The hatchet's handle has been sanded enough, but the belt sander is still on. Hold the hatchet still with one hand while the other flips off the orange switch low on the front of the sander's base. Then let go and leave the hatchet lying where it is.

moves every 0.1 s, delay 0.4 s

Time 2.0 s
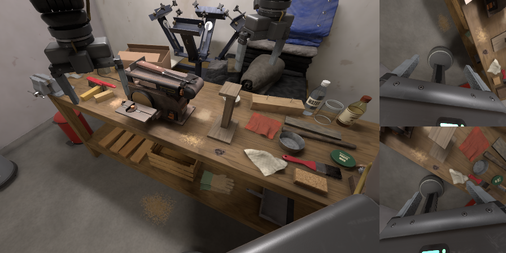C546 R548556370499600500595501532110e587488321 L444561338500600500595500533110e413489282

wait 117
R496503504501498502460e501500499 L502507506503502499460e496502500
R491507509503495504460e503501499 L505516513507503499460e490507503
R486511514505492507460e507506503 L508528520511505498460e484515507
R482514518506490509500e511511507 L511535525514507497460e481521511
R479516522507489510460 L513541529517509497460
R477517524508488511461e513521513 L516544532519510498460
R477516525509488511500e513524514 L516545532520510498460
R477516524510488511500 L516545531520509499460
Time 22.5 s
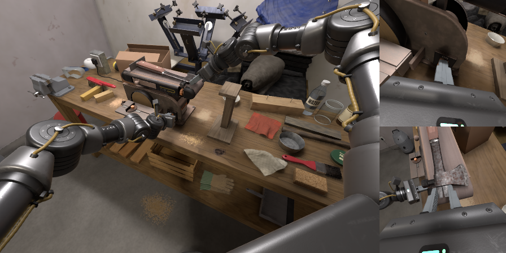C546 R502594415439571535550500587025e585526345 L474639410520547586597500477000e424573308

L499508502
L499509500
hold
L499509501498500501500
hold
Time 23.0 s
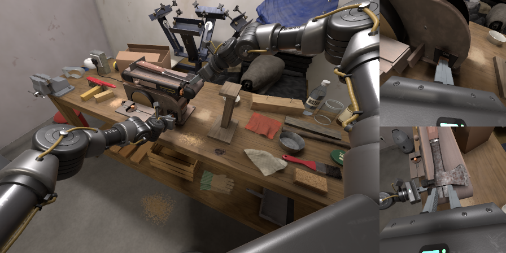C546 R502594415439571535550500587025e585526345 L474642410520546586597500477000e425576307

hold
hold
L498505494
L496500487
L494490476
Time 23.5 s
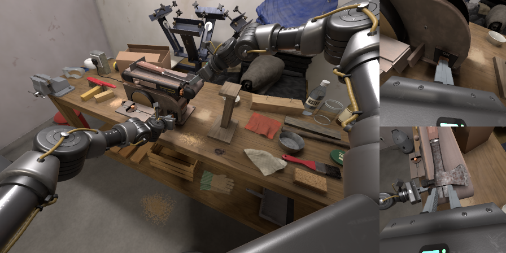C545 R502594416439571535550500587025e585526346 L474642410520546587597500477000e425577307

R499501500 L491477467500500500540e463471499
L489472460500500500540e459467496
L489473459500500500540e462469494
L491477467500500500540
R499501501 L494484476500500500540
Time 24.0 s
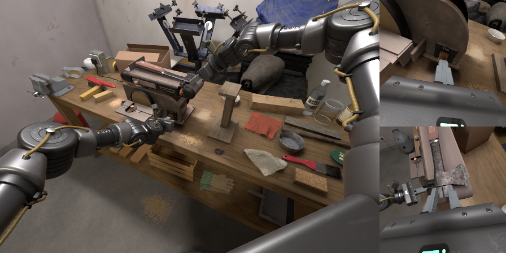C546 R502594415438571535549500587025e585525345 L472640403520547586597500477000e419574306

L497492488500500500540
L498497495499500500540
L499500499499500500540
L499500500500500500533
hold
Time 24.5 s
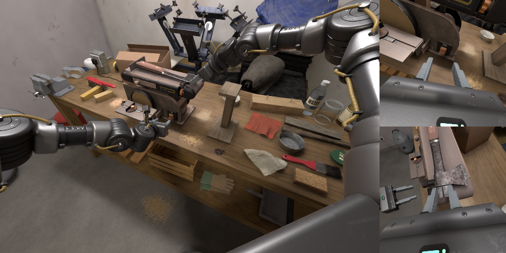C546 R502594415439571535550500587025e585526345 L468629387520547586597500477055e403562304

hold
hold
hold
hold
L499501501
